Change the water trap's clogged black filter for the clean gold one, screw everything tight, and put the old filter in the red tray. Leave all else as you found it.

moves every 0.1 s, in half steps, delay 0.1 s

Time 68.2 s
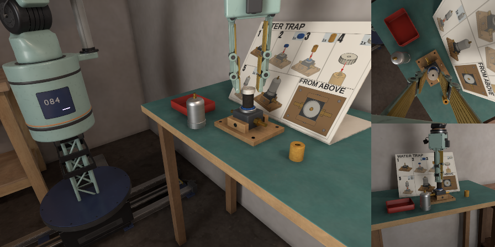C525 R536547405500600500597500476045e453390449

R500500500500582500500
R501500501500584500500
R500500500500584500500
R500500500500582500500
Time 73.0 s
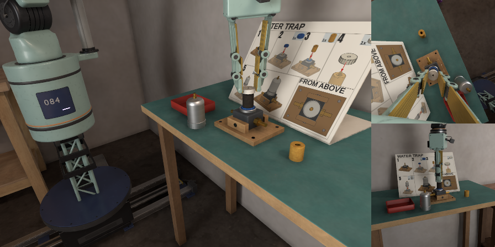C525 R536546405500600500401500487034e453389448

R500498500500416500500
R500498500500420500500
R500498500500432500500
R499498501500452500500
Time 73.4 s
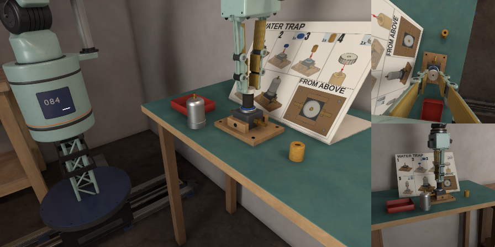C525 R536546405500600500424500436034e453390448

R499498501500476500500
hold
hold
R500498500500510500510
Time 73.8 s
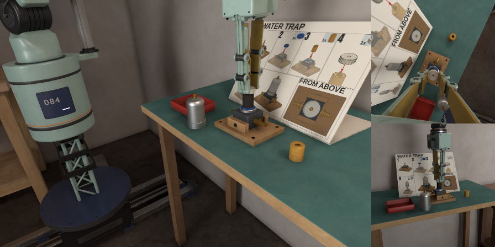C525 R536546405500600500431500428034e453389448

R500498500500524500500
R500498500500544500500
R499500501500562500500
R499502501499576501500
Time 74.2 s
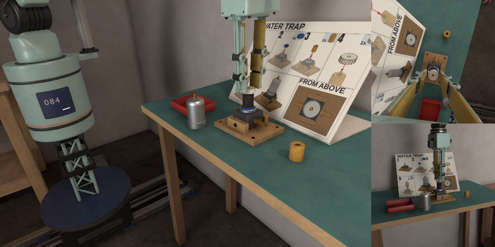C525 R536546405500600500413501451044e453389449

R500500500500582500500
R501500499500584500500
R500500500500586500500
R501502501500586500500
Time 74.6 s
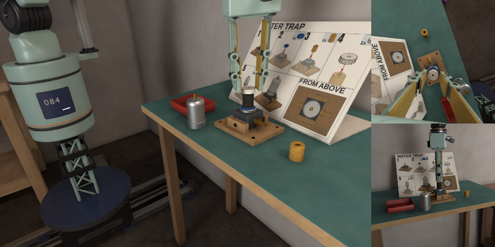C525 R536546405500600500401500510044e453389449

R500500500500584500500
R500500500500584500500
R500500500500584500500
R500500500500584500500
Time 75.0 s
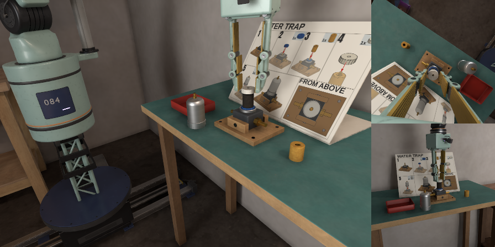C525 R536546405500600500425500566044e453389449

R500500500500586500500
R500500500500586500500
R500500500500584500500
R500500500500584500500
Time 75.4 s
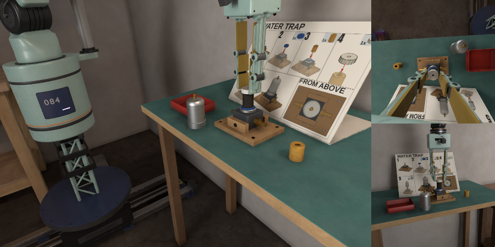C525 R536546405500600500479500598044e453389449

R500500500500584500500
R500500500500584500500
R500500500500584500500
R500500500500586500500
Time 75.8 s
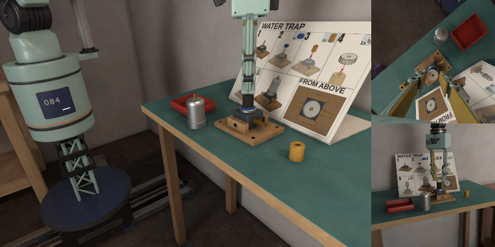C525 R536546405500600500540500592044e453389449

R500500500500586500500
R500500500500584500500
R500500500501584499500
R500502500501584499500
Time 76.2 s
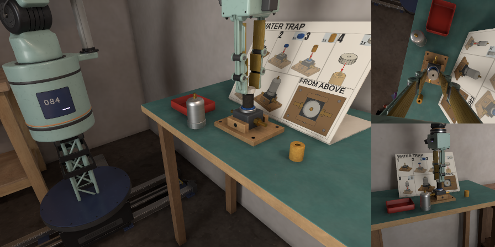C525 R536546405500600500586500551044e453390449

R500500500500580500500
R500500500500568500500
R500500500500550500500
R500500500500524500500
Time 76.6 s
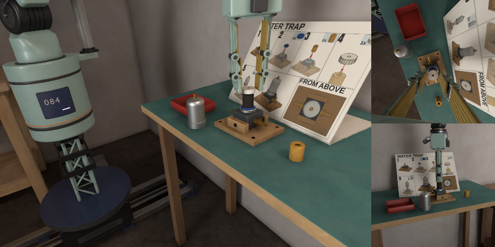C525 R536546405500600500600500503044e453390449

hold
hold
hold
R500500500500490500460
R500500500500478500460
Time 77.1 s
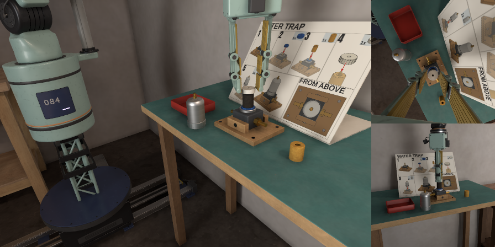C525 R536546405500600500600500501044e453390449

R500500500500458500460
R500500500500438500465
R500500500500424500500
R500500500500418500500
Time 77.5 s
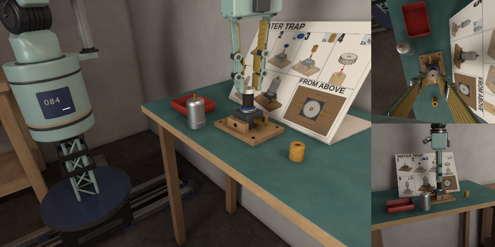C525 R536546405500600500593500536035e453390449

R500500500500414500500
R500500500500414500500
R500500500500416500500
R500500500500416500500
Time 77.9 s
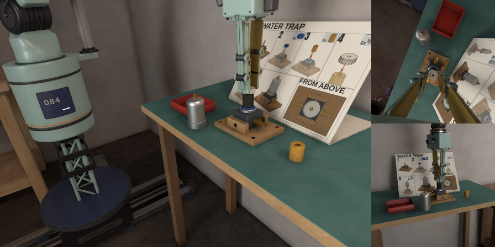C525 R536546405500600500555500584035e453390449

R500500500500416500500
R500500500500414500500
R500500500500414500500
R500500500500416500500
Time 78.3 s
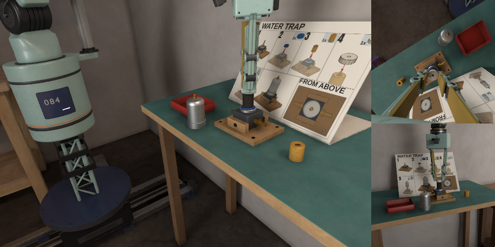C525 R536546405500600500495500600035e453389449

R500500500500416500500
R500500500500416500500
R500500500500414500500
R500500500500414500500
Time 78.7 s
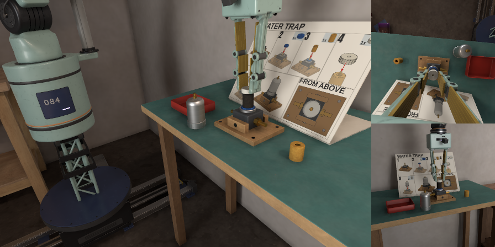C525 R536546405500600500438500578035e453390449

R500500500500416500500
R500500500500416500500
R500498500500416500500
R500498500500414500500
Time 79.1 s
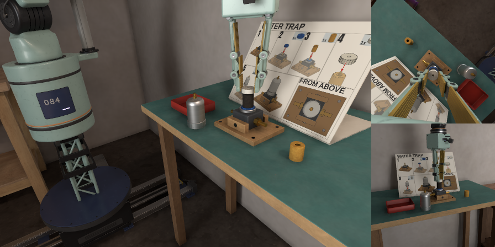C525 R536546405500600500404500527035e453389449

R500496500500414500500
R500498500500416500500
R500496500500416500500
R500498500500420500500
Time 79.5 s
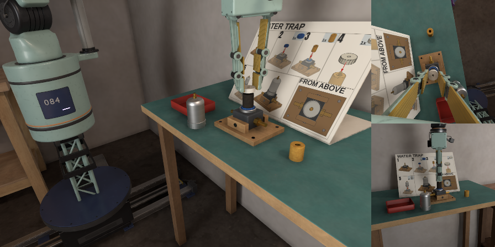C525 R535546405500600500406500465035e453389449

R500498500500430500500
R500498500500452500500
R500498500500476500500
hold
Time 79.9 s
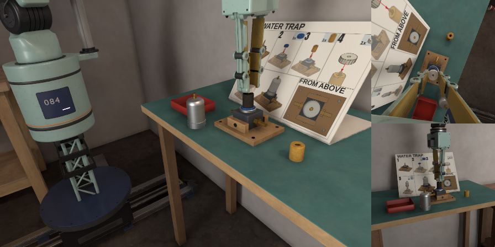C525 R535545405500600500430500428035e452389449

hold
hold
R500486500500502500500
R497470497500506500500
R485458487500520500500
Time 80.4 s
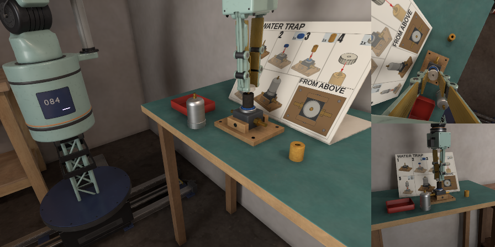C525 R536543405500600500430500428035e451387449

R471460476500538500500
R451470458501558501500
R439486445501574501500
R439512445501584501500
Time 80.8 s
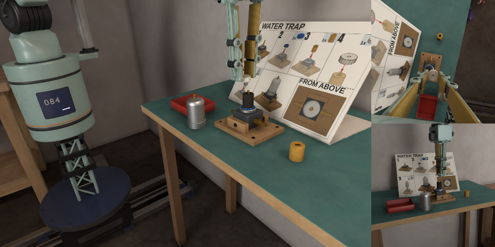C525 R528536399501600500411500455035e444382446

R447536454501586501500
R459566464499586501500
R468588473499586501500
R479600481499584501500
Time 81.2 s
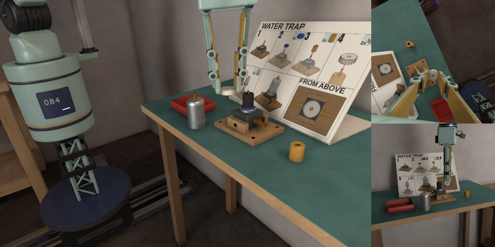C525 R518546390500600501401500517035e443386438

R487602487497580500500
R493596496497566500500
R496580499497548500500
R499556499497526500500
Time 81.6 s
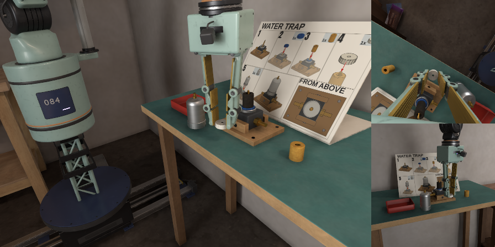C525 R515566387499600501424499565035e449397432

R500538500499510499500
R501522501
R500516500
hold
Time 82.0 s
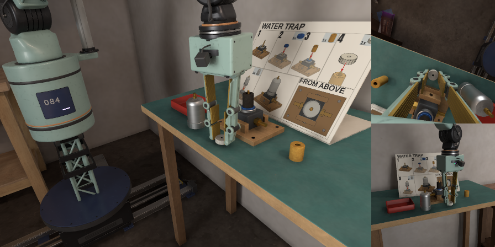C525 R515574387500600500429500570035e451400431

hold
hold
hold
R500484500500500500517
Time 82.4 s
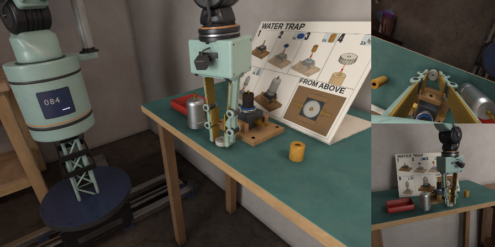C525 R515574387500600500429500570035e451401431

R501464501
R503434503500498500500
R506412506500494500500
R515398513500490500500
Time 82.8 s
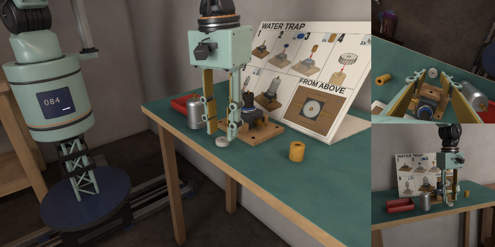C525 R515565387501600500428501570052e447393434

R525396523501488501500
R542414535500488503500
R556434546500488503500
R567462558501488501500
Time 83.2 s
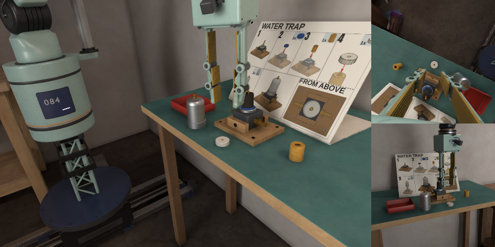C525 R521545393501600499423501563052e445384443

R570482560501488501500
R556506549501490501500
R538524533
R518542513501496499500
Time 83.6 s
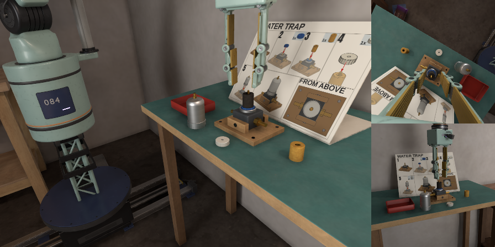C525 R534542404499600499418500557052e452388449

R504554504
R500550500
R500534500
R500516500
